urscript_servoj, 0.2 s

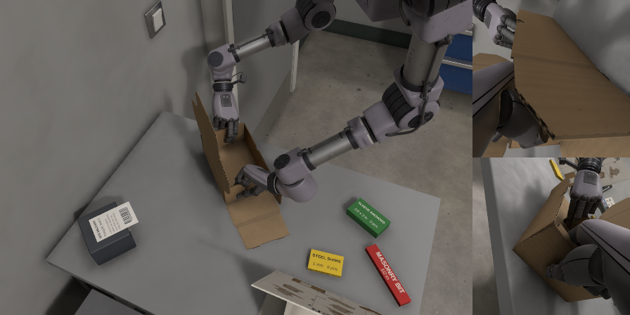R joints -8 6 80 55 -71 -121, 321 -174 31, 28 15 -95, -14 98 12, 3, tips 15 58 121, 23 75 126, 5 77 124, -12 40 52, -28 39 52. L joints -19 -11 80 65 -36 -150, 323 55 23, 69 0 -73, -12 99 -12, 0, tips 9 -39 124, 21 -50 125, 5 -50 124, -12 -44 55, -28 -41 51. Torso joints 777. Base. Camera 424 706 1012, -9 -62 -78, -98 21 -5
servoj([-0.1341, 0.0987, 1.3957, 0.9626, -1.2390, -2.1066]) # right
rq_move(247) # right
set_thumb([0.015, 0.058, 0.121]) # right
set_index([0.023, 0.075, 0.126]) # right
set_middle([0.005, 0.077, 0.124]) # right
set_ring([-0.012, 0.040, 0.052]) # right
set_little([-0.028, 0.039, 0.052]) # right
servoj([-0.3327, -0.1852, 1.3999, 1.1333, -0.6288, -2.6105]) # left
rq_move(255) # left
set_thumb([0.009, -0.039, 0.124]) # left
set_index([0.021, -0.050, 0.125]) # left
set_middle([0.005, -0.050, 0.124]) # left
set_ring([-0.012, -0.044, 0.055]) # left
set_little([-0.028, -0.041, 0.051]) # left
set_torso([0.777])
set_base([0.000, 0.000, 0.0000])

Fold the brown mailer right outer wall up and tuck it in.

servoj([-0.1316, 0.0877, 1.3883, 0.9245, -1.2423, -2.1149]) # right
rq_move(254) # right
set_thumb([0.021, 0.085, 0.103]) # right
set_index([0.021, 0.047, 0.118]) # right
set_middle([0.005, 0.068, 0.122]) # right
set_ring([-0.012, 0.043, 0.056]) # right
set_little([-0.028, 0.040, 0.051]) # right
servoj([-0.3280, -0.1822, 1.3750, 1.1376, -0.6330, -2.6105]) # left
rq_move(254) # left
set_thumb([0.021, -0.076, 0.104]) # left
set_index([0.019, -0.033, 0.116]) # left
set_middle([0.005, -0.035, 0.114]) # left
set_ring([-0.012, -0.043, 0.056]) # left
set_little([-0.028, -0.041, 0.050]) # left
set_torso([0.776])
set_base([0.000, 0.000, -0.0002])
